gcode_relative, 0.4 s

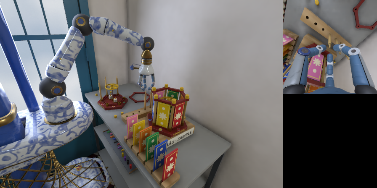R 523 -147 199, 0 0 -100, 100 8 0, 23, tips 0 -19 146, 17 10 146, -17 10 146. Base. Camera 55 -745 542, 52 72 -46, 81 -58 2

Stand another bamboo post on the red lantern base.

G91 G1 X-0.3 Y-0.2 Z-39.9 A0.0 B0.0 C0.5 S22.7
